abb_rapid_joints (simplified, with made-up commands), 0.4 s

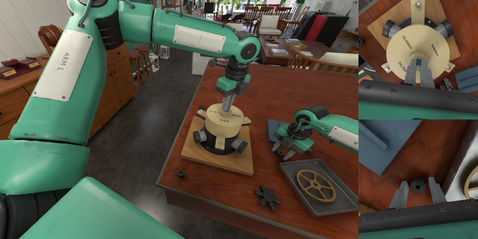R joints 88 35 -97 87 -91 81 -95, 653 -188 39, 0 1 -100, -54 -84 -1, 42. L joints 122 22 -116 92 120 -78 120, 597 76 236, 0 0 -100, 87 -50 0, 9. Torso joints 567. Base. Camera 131 38 557, 66 34 -67, 46 -89 0
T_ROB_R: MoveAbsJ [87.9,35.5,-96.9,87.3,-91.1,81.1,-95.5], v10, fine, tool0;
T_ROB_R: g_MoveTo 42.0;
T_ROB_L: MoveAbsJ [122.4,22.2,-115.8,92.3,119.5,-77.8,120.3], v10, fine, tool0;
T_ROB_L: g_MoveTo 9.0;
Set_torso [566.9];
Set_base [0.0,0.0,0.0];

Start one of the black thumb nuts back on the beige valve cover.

T_ROB_R: MoveAbsJ [87.9,35.5,-97.0,87.4,-91.1,81.1,-95.4], v10, fine, tool0;
T_ROB_L: MoveAbsJ [122.4,22.0,-116.7,92.7,119.6,-76.8,120.4], v20, fine, tool0;
T_ROB_L: g_MoveTo 0.1;
Set_base [0.0,0.1,0.0];
